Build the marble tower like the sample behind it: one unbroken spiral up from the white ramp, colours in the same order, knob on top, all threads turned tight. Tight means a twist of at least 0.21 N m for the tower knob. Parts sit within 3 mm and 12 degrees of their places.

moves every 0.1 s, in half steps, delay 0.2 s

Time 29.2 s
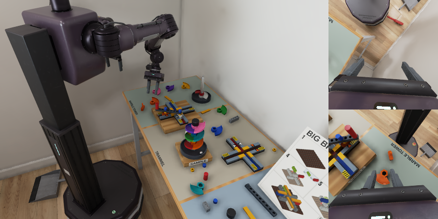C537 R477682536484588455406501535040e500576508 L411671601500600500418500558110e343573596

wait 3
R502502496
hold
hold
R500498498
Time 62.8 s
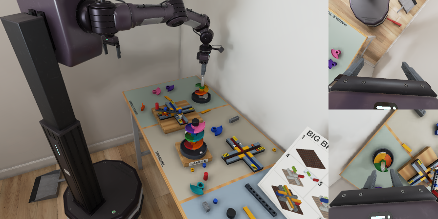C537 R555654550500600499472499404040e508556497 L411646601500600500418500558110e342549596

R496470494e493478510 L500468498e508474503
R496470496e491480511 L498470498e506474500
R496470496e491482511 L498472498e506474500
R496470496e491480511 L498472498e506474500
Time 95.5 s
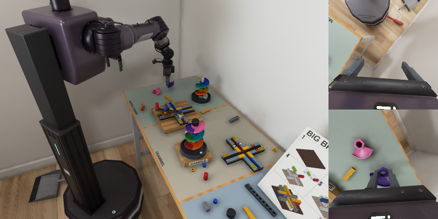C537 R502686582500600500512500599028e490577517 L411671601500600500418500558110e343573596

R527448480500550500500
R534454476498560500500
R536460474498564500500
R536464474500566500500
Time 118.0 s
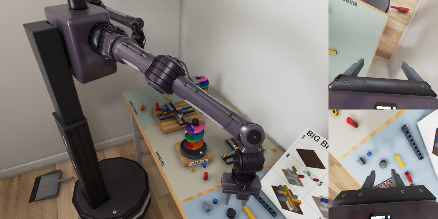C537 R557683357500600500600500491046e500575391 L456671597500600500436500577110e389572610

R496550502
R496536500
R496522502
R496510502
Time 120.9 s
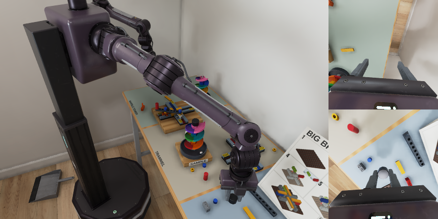C537 R557681367500600500600500496031e493572386 L481669584518598508462500592085e407572606

R494462618502482502500 L593498454506534476500
R496464616500482502500 L594502452504534476500e546510477
R496466616500482500500 L594504452502534476500e546514473
R494468618502482500500 L593508454500534476500e542522473
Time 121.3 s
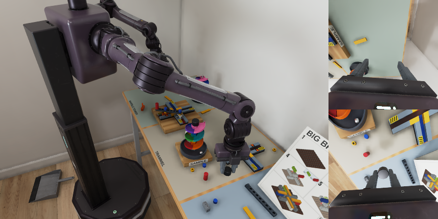C537 R556673392500600500600500509031e490570385 L502669574536593505487500599085e417575601

R494468618502482500500 L593512454500534476500e540528471
R494466618500482500500 L593518456498532476500e543532465
R494468618500482500500 L589526456496532478500e549540455
R496468616500482500500 L581540460495530480500e546550449
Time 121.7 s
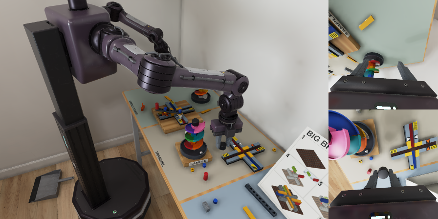C537 R556666418500600500597500523031e495572387 L524671563551586493513500599085e426580594

R496470614500482502500 L566550467495524482500e544556445
R493472604500484502500 L539546481497516488500
R494474590502486500500 L515534493
R492476588502486500500 L500524498498502498500
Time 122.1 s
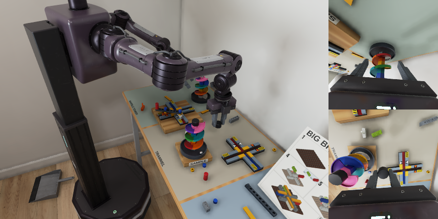C537 R556659444499600499593501537031e505574396 L541681555559578479533500594085e435590584

R493474602500484500500e552484566 Le505516488
R496470614500482500500e557472578
R499464624500482498500e556462592 Le504504494
R494470622500482500500e547454598
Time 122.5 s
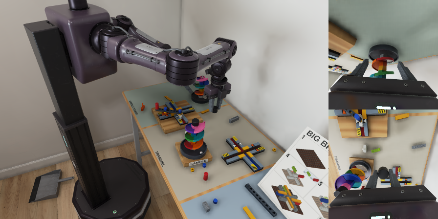C537 R555654464499600500588501547031e515572408 L542685554560577477535500594085e435593582

R494472618500482500500e537446601
R494470616500480500500e526434610
R494470614502482500500e516440615 L496498500
R494470616502482498500e508460613
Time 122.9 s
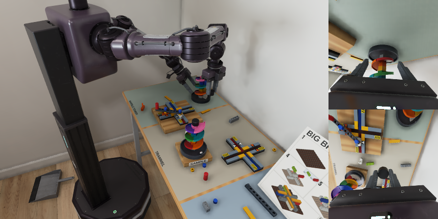C537 R555648491499600499581501559031e523559431 L542685555560577477535500594085e435593582

R492472618500480498500e500470618
R494474620500480500500e489474626
R494474620500482500500
R492474618502482500500
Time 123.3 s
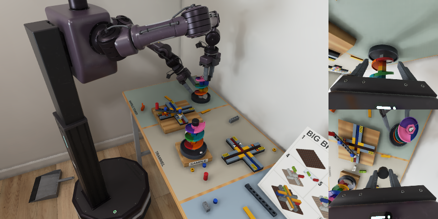C537 R554642517500600499571501570031e523551456 L542685555560577477535500594085e435593582

R492478610502482500500
R493484596500484498500e450502619
R493492570500490498500
R495494542502494498500
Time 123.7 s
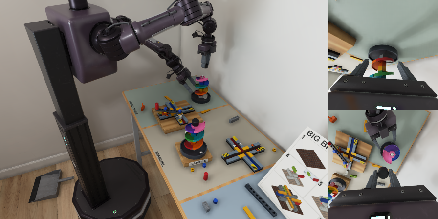C537 R554637543499600500561501579031e516550482 L542685555560577477535500594085e435593582

R497500514
hold
hold
hold
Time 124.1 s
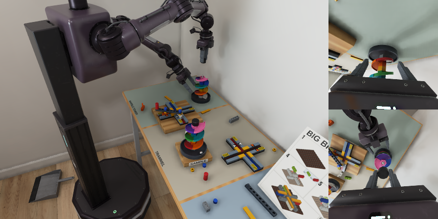C537 R554637551500600500558500582031e512551488 L542685555560577477535500594085e435593582

hold
hold
R494500496 L494496500
hold
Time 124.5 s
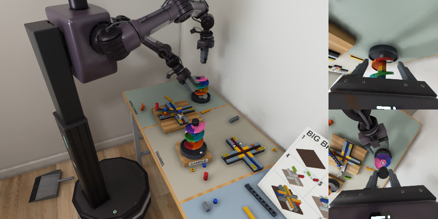C537 R554637551500600500558500582031e512551488 L542685555560577477535500594085e435593582

hold
R496498496 L496498498
hold
hold
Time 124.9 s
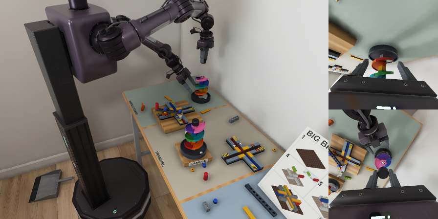C537 R554637550500600500558500582031e513551487 L542685555560577477535500594085e435593583

R496502498
R496508498e493518514 Le504502498
R494516498e493528514 L498496500e502506502
R494522498e495534514 Le500512504
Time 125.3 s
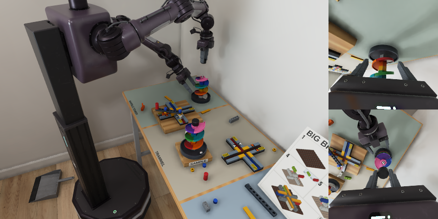C537 R554637550500600500558500582031e513552487 L542685554560577477535500594085e435593583

R496528498e495538512 Le500514506
R496534498e495542512 L496498500e499516508
R496536498e495544512 Le497518508
R496534498e495544512 Le500518506
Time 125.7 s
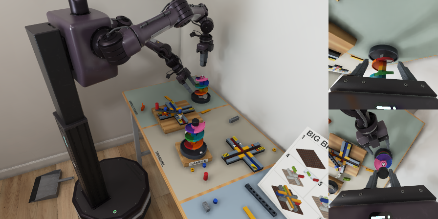C537 R554644550500600500558500582031e513559487 L542685555560577478535500594085e434595585

R496534498e495544512 Le500518504
R496530498e495540512 Le500516502
R496524496e495534512 L498498500e502514502
R496516496e495528512 Le500512498
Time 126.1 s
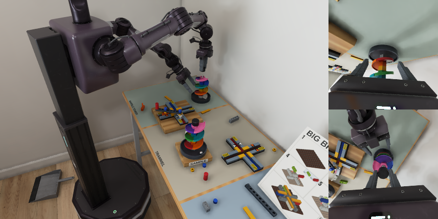C537 R554652550500600500558500582031e513567488 L542685555560577478535500594085e433598588

R496508498
hold
hold
hold
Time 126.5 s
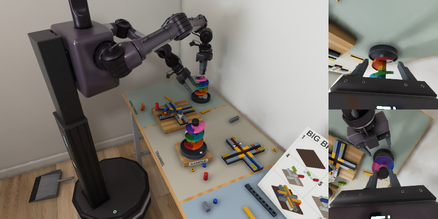C537 R554655550500600500558500582031e513569487 L542685555560577478535500594085e433599588

hold
R498504496 L504506496
R498508496 L510514495
R498512496 L515524493
R498514498 L517528491
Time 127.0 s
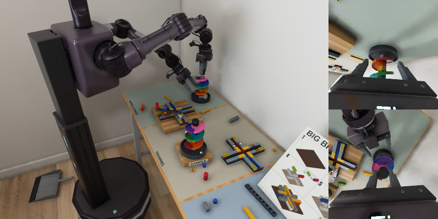C537 R554656550500600500558500582031e513570487 L543686554560577477535500594085e434601587

R496512498 L513526493
R496508498 L508520497
R494504498 L502516498
L500510500
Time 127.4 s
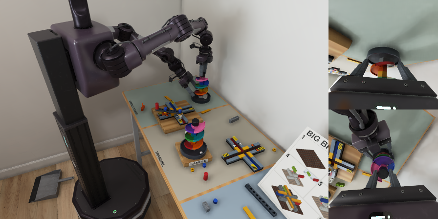C537 R554659550500600500558500582031e513571487 L546692553560577477535500594085e437605582

hold
L496502500502500500500
hold
hold
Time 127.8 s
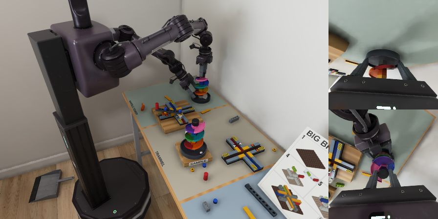C537 R554659550500600500558500582031e513571487 L547694553560576478535500594085e438606581

L496504500
L496508500
L496510500
L496512500
L496514500
hold
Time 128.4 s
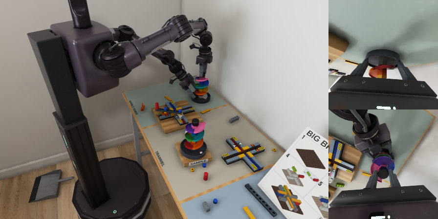C537 R554659550500600500558500582031e513572488 L547694553561576478535500594085e438607581

hold
R498500498
hold
hold
hold
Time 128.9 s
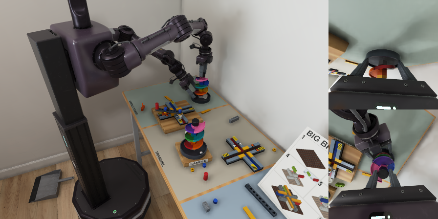C537 R554659550500600500558500582031e513572488 L547694553561576477535500594085e438607581

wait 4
R496500498500530500504
R496502498500562500500
R496502498500586500500
R496502498500604500500
R496502498500610500500e497514512
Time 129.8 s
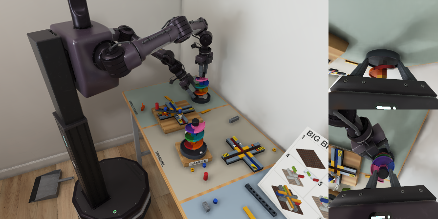C537 R554659550500600500580500560031e514574488 L547694553561576477535500594085e438607581

R496502498500610500500
R496502498500612500500e498506506
R496502498500612500500e495500508
R496502498498610500500
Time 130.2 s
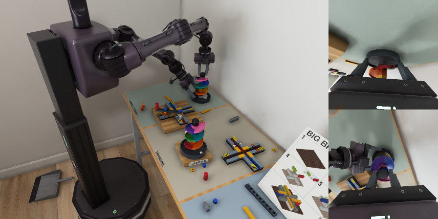C537 R554659550500600500598500482032e514576488 L547694553561576477535500594085e438607581

R496502498500610500500e495506512
R496502498500610500500e495500508
R496502498500610500500e495502510
R496502498500610500500e495502510
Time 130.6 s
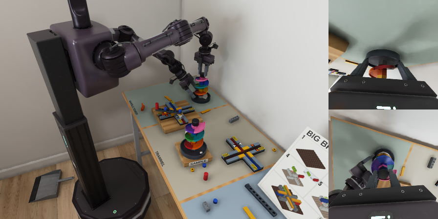C537 R554659550500600500552500414032e514575488 L547694553561576477535500594085e438607581

R496502498500610500500
R496502498500610500500e495510514
R496502498500610502500e493504514
R496502498500610500500e495504510
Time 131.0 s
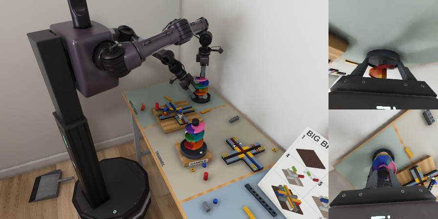C537 R554659550500600500471500404032e514576488 L547694553561576477535500594085e438607581

R496502498500610500500e497508508
R496502498500610500500e495506512
R496502498500610500500e495506510
R496502498500610500500e495506510
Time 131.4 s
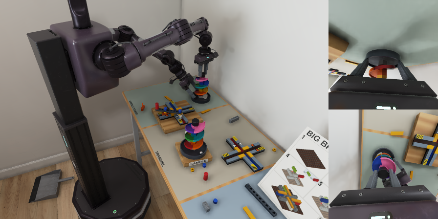C537 R554659550500600500409500458032e514575488 L547694553561576477535500594085e438607581

R496502498500610500500e495504510
R496502498500610500500e498506506
R496502498500610500500e498508506
R496502498500610500500e495506510
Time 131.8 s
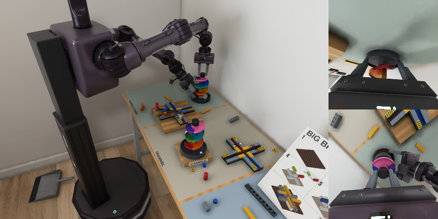C537 R554659550500600500408500539032e514575488 L547694553561576477535500594085e438607581

R496502498500606500510
R496502498500594500508
R496502498500574502500
R496502498500542502500
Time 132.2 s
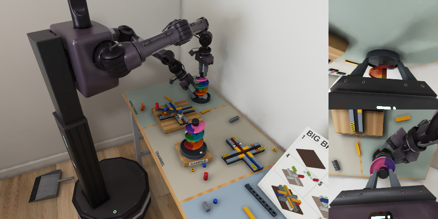C537 R554659550500600500465500594032e515577488 L547694553561576477535500594085e438607581

R498500498500514500500
hold
hold
hold
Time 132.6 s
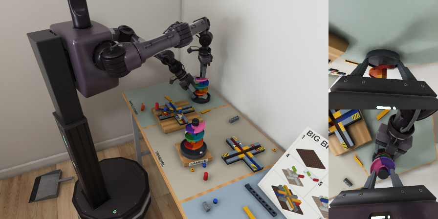C537 R554659550500600500491500600040e515579488 L547694553561576477535500594085e438607581

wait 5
R498500498500470500500e493496510
R498500498500436500500
R498500498500410500500
R500500498500396500500e492484505
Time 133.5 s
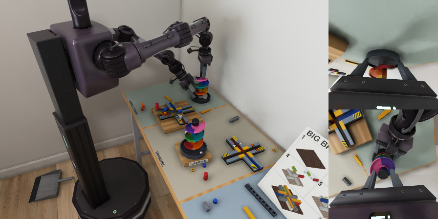C537 R554659550500600500475500597040e514577488 L547694553561576477535500594085e438607581

R498500498500390500500
R498500498500388500500
R498500498500386500500
R500500498500386500500e493496508
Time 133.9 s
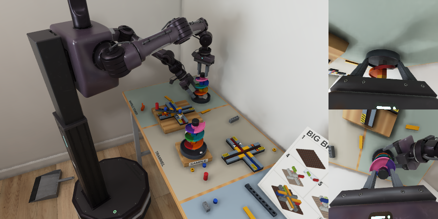C537 R554659550500600500413500550040e513573488 L547694553561576477535500594085e438607581

R500500498500388500500e495504510
R498500500500388500500e497508508
R498500500500388500500
R498500498500388500500e498504506
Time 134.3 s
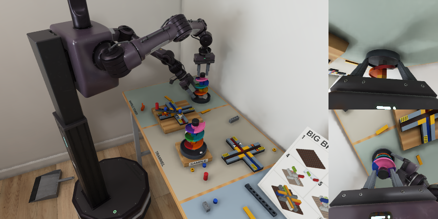C537 R554659550500600499406500466040e513571489 L547694553561576477535500594085e438607581

R498498498500388500500e500510506
R500500498500388502500e498510506
R500500498500386502500e495506508
R498500498500386500500e496500506
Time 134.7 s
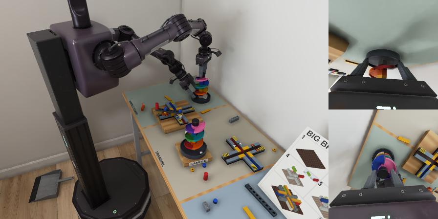C537 R554659550500600500464500407040e513571489 L547694553561576477535500594085e438607581

R498500498500386500500e498504504 L496516500
R498500498500388500500e497508508
R500500500500388500500e498508506
R500500500500386500500e498506506
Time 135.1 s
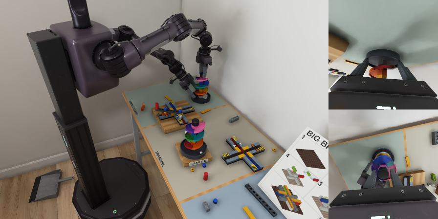C537 R554659550500600500548500412040e513571489 L547694553561576477535500594085e438607581

R498500498500388500500e498504506
R498500498500388502500e496502506
R500500498500388502500e498508506 L496514500
R500500498500390500487e498506506
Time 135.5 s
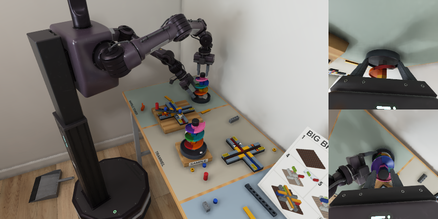C537 R554659550500600500598500479040e512571489 L547694553561576477535500594085e438607581

R498500498500404500500e497508508
R498498498500424500500
R498500498500456500500
hold
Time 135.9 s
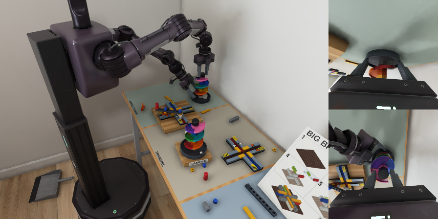C537 R554659550500600500585500553032e513571488 L547694553561576477535500594085e438607581

hold
R498502498500500500495
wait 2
R498502498500532500500
R498502498500566500500
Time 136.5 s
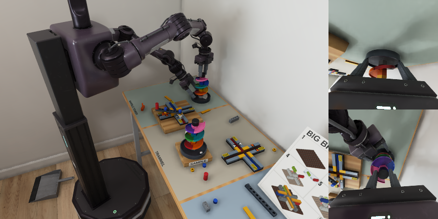C537 R554659550500600500577500563031e512570488 L547694553561576477535500594085e438607581

R498502498500590500500
R498502498500606500500
R498502498500612500500
R498502498500612500500e500518506
